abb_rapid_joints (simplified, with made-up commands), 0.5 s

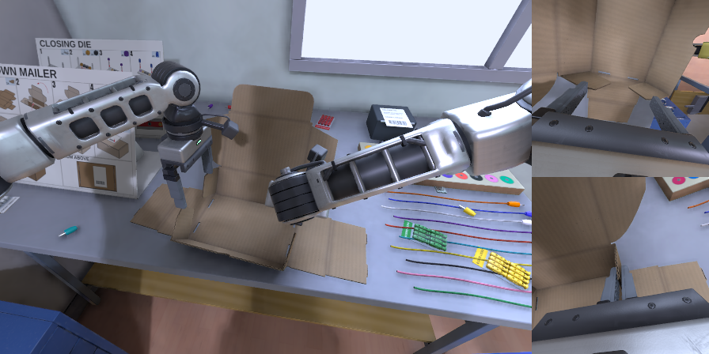R joints 94 15 -119 107 44 -79 120, 485 -57 60, 65 -15 -75, -23 -97 0, 6. L joints 75 33 -74 84 80 -101 -54, 487 170 100, -10 2 -100, -97 22 10, 110. Torso joints 349. Base. Head 2 43. Camera 122 3 467, 73 3 -68, 4 -100 0
T_ROB_R: MoveAbsJ [93.6,14.8,-118.8,107.0,44.2,-79.2,119.7], v10, fine, tool0;
T_ROB_R: g_MoveTo 6.4;
T_ROB_L: MoveAbsJ [75.1,33.0,-74.0,84.1,80.1,-100.8,-53.9], v10, fine, tool0;
T_ROB_L: g_MoveTo 109.6;
Set_torso [348.9];
Set_base [0.0,0.0,0.0];
Set_head [2.5,43.1];

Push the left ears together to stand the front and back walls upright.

T_ROB_R: MoveAbsJ [97.3,14.8,-116.7,113.4,48.1,-83.6,121.9], v80, fine, tool0;
T_ROB_R: g_MoveTo 35.3;
T_ROB_L: MoveAbsJ [72.5,35.7,-74.4,89.1,77.8,-97.5,-52.1], v40, fine, tool0;
T_ROB_L: g_MoveTo 106.2;
